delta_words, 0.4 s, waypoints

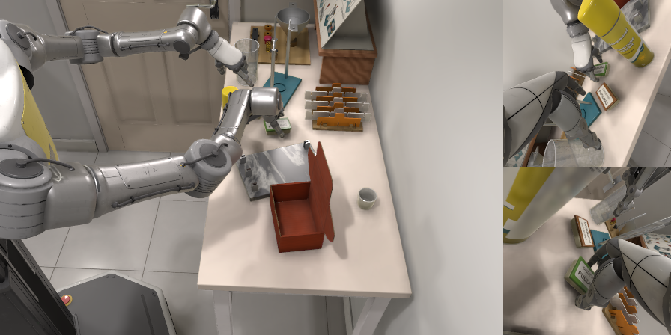R 86 990 1077, 37 93 6, -17 0 99, 46, tips 12 8 134, 16 93 136, 7 47 80, -11 43 71. L -48 895 1200, 19 93 32, -87 0 50, 68, tips 9 7 134, 17 -108 135, 6 -47 80, -11 -43 72. Base. Camera 1011, 0 74 67, 100 0 0

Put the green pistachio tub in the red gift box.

R right 0 close 7t501504500i500494500m500500500r500500501 L right 0 tipaway 0 close 1t500500500m500500500r501500500 B500500500
